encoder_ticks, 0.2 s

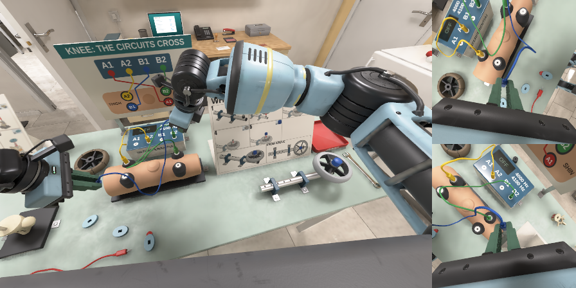R joints 117 10 -88 87 -103 74 8, 552 67 217, 29 25 -92, 92 -35 19, 12. L joints 129 83 -107 137 -98 63 -13, 398 296 181, 30 -26 -92, -90 -39 -19, 12. Torso joints 416. Base. Head -5 50. Camera 186 -6 559, 64 -5 -77, -8 -100 0
3375,2157,1051,3035,875,2895,2138,12,3512,2992,827,3607,932,2768,1902,12,416,0,0,2048,1993,2616

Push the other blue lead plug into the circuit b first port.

3344,2141,1064,3005,830,2814,2199,0,3505,3017,841,3611,963,2694,1934,0,415,0,0,2048,1993,2616
